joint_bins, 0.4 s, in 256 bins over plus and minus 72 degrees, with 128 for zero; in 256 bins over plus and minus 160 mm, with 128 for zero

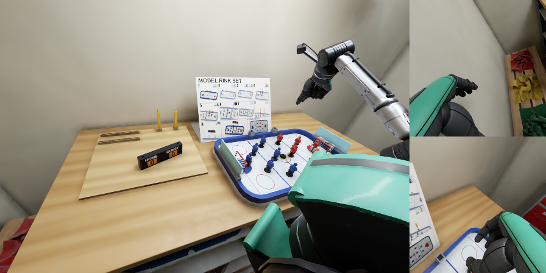R joints 104 112 -70 82 54 -85 64, 256 -803 242, 23 -7 -97, -11 -99 4, 16, tips 15 25 125, 15 69 125, 7 43 74, -10 40 66, -21 39 60. L joints -35 61 86 127 89 -97 7, 314 463 233, 0 0 -100, -100 0 0, 96, tips 15 12 123, 21 -106 124, 4 -106 125, -13 -107 122, -28 -104 102. Torso joints 230. Base. Head -46 29. Camera 127 -65 439, 54 -63 -56, -71 -70 10

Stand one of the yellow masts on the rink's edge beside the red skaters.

124 115 131 136 133 124 124 42 128 128 128 128 128 128 128 128 128 128 128 128 128 128 128 128 128 128 128 128 128 128 255 128 128 128 128 128 128 128 128 128 128 128 128 128 128 128 128 128 128 128 128 128
